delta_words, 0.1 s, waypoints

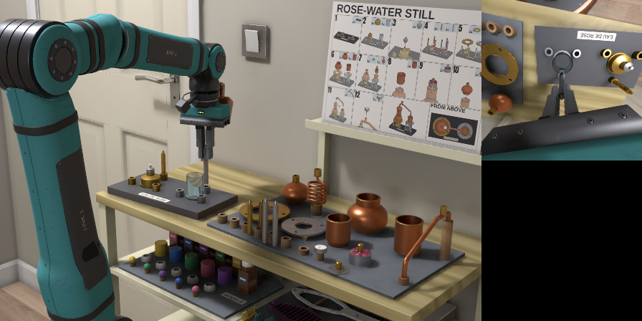R -84 476 1602, 0 100 0, -94 0 35, 10. Camera 598, 0 29 96, 100 0 0

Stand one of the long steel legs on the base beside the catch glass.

R down 10 near 1 ccw 1 close 10
